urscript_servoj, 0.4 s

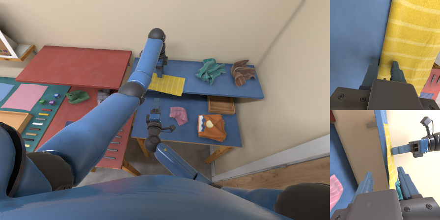R joints -56 0 97 -77 -54 -14, 504 93 1127, 99 6 -10, 10 1 99, 54. L joints -9 57 46 3 -103 -87, 710 101 1151, -1 -5 -100, -99 12 1, 29. Torso joints 843. Base. Camera 98 7 1754, 51 6 -86, 11 -99 0
servoj([-0.9716, 0.0058, 1.6967, -1.3451, -0.9411, -0.2437]) # right
rq_move(109) # right
servoj([-0.1631, 0.9883, 0.8100, 0.0518, -1.8026, -1.5126]) # left
rq_move(177) # left
set_torso([0.843])
set_base([0.000, 0.000, 0.0000])

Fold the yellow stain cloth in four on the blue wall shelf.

servoj([-0.1629, 0.9880, 0.7958, 0.0516, -1.7881, -1.5135]) # left
